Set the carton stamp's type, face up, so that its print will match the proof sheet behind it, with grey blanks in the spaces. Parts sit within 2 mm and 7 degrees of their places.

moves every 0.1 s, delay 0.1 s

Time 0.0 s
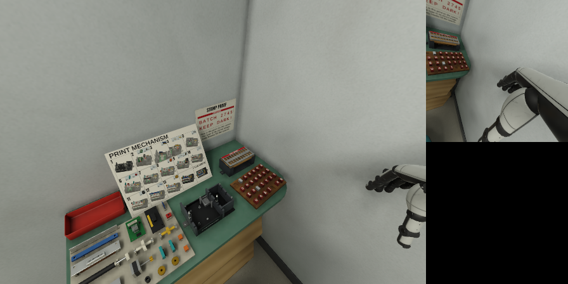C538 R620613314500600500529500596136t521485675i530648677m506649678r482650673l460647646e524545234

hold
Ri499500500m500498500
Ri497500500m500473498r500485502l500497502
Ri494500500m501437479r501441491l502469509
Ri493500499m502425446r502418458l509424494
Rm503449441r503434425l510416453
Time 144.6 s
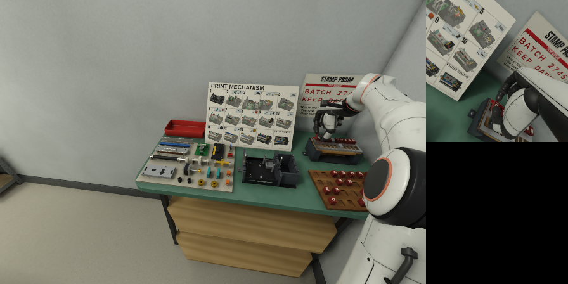C537 R619611404500600499517501599005t524548655i526584657m509564589r485560580l469559572e566547282

R500503499
R500505499i500496499r500501499
R500504499
hold
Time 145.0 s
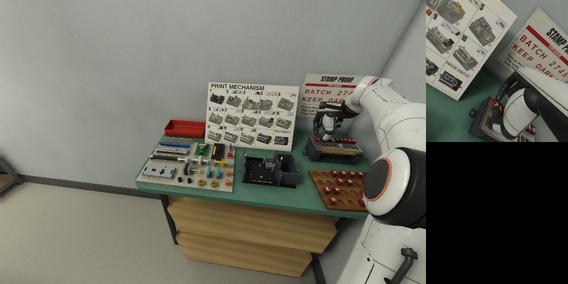C537 R619613404500600499517501599005t524548655i525584657m509564589r485561580l469559572e566547282

hold
Rt501504498i501497498
Rt500502499i500499499
Rt500499500i500501500
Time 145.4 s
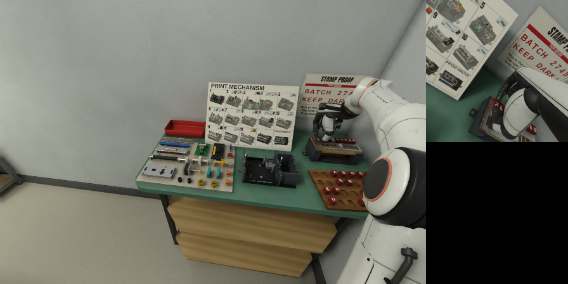C537 R619614404500600499517501599005t524548655i525584657m509564589r486561579l469559572e566547282

Rt500498500
Rt500497500i500502500
Ri500503500m500499505r500499502l500499502
Rm500498510r500497509l501497508
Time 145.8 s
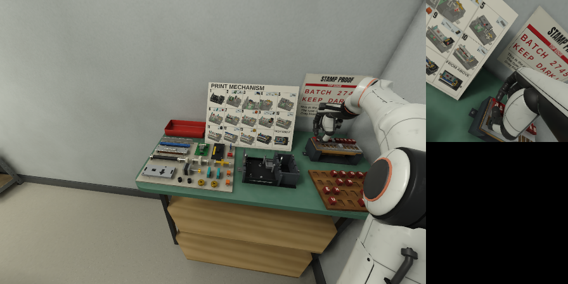C537 R619614404500600499517501599007t524546655i525586657m509564589r486561579l469559572e566547282

Rt500501500i500501499m500498511r500499507l501498505
R500498498t500501500m500500508r500499503l502497505
R501493493m500500503r500500503l501498504
R504488486m500500503
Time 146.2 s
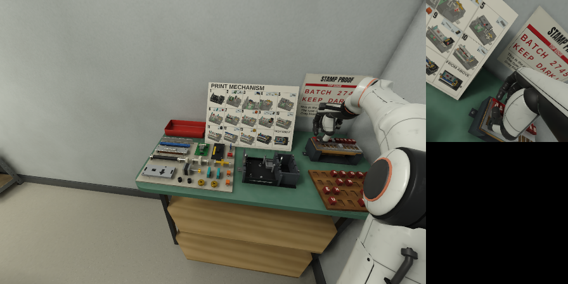C537 R619613404500600499517501599007t524546654i525588657m509562601r486559587l469556579e566547282

R510488472500499500500m500500503r500500503l500500503
R515494459500498499500m500500503r500500503
R517500451500498499500l501501502
R518504447500498499500r500499502
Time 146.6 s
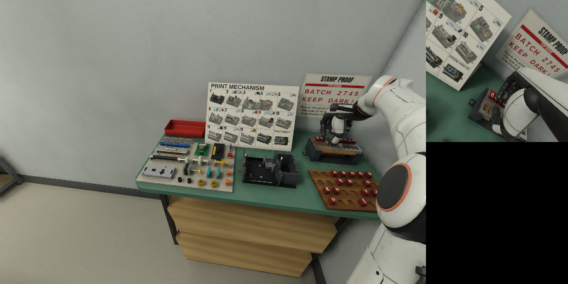C537 R623610390501600500515500599007t524546654i525588656m509561605r486558591l469555583e563542270

R519507447499498499500r500499502
R518509448499498499500l500500501
R518510449499498499500
R518512448498498499500
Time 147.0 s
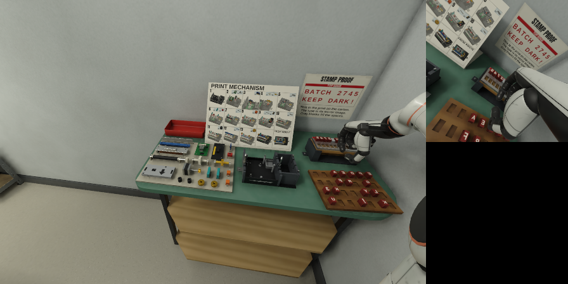C537 R631613368503600501512499599007t524546654i525588656m509561605r486557594l470555585e559538259

R518513448498498499500
R517514450498498499500
R517515450498498499500
R516516453498498499500
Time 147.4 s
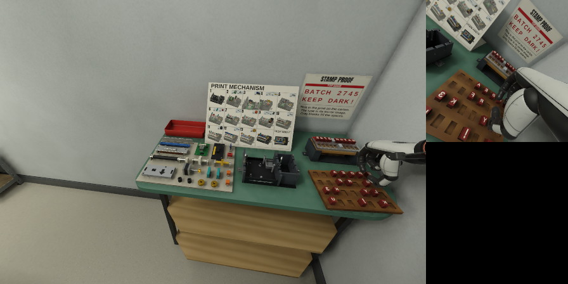C537 R639619345506600500509499600007t524546654i525588656m509561605r486557594l470555585e555537252

R512514465
R508512477
R504508488
R501503496499500500500
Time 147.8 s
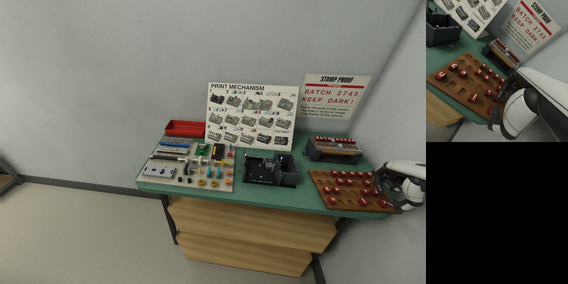C537 R643625333506600500508499600007t524546654i525588656m509561605r486557594l470555585e555537251

hold
hold
hold
R500503500
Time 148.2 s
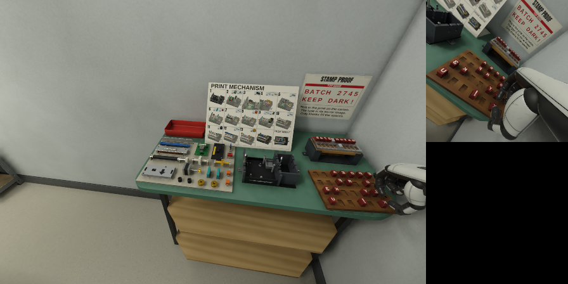C537 R644626332506600500508500600007t524546654i525588656m509561605r486557594l470555585e555537251

R501507500
R500508500
R500505499
R500502499
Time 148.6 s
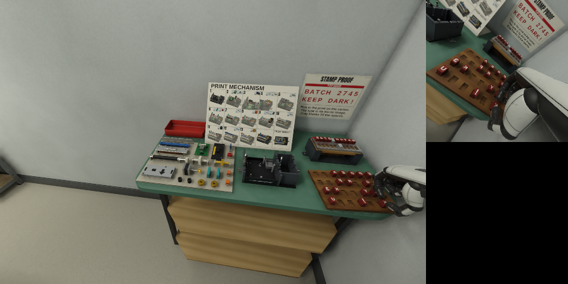C537 R644628332506600499508500600007t524546654i525588656m509561605r486557594l470555585e556537251

hold
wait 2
Rt500504500i500495500
hold
Rt500504500i500495500
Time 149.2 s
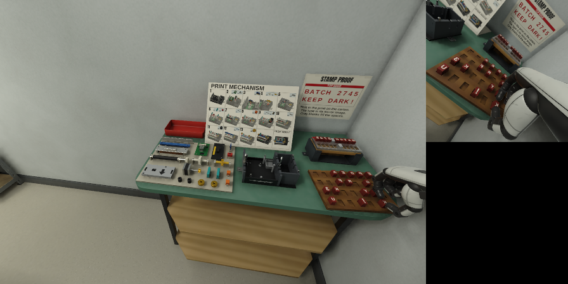C537 R644629332506600499508500600005t524547654i525587657m509561605r486557594l470555585e556537251

Rt500499499i500499499
Rt500502498i500497498m500501498r500500498l501500498
Rt501503498i501496498m500500495r500500496l501500496
R499495501r500500496
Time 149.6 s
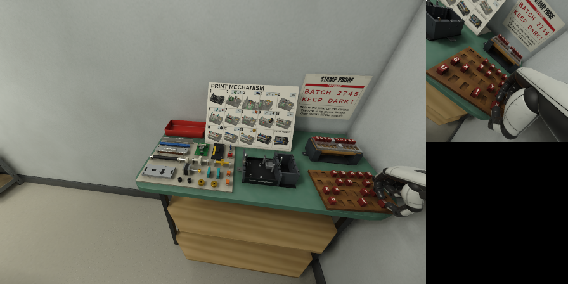C537 R644629332506600499508500600004t524548654i525585656m509562604r486557593l470555584e556537251

R500487502t501504498i501496498m500500495r500500496l501501496
R501475507m500500496r500500496l501501496
R502464516m500500496r500501496
R504459527500501500500m500500496r500501496l500501497
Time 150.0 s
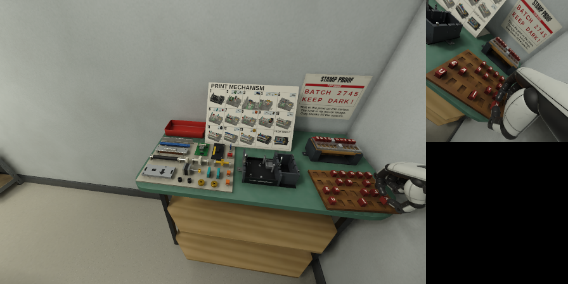C537 R644623333506600500508500600004t525548654i526585656m509562598r486557587l470556579e555537251

R505461535t500505499m500500496r500501496l500501497
R506465542500501500500m500500496r499501496l500501497
R507470547500502500500m500501496r499501497l500501497
R508477549501502500500
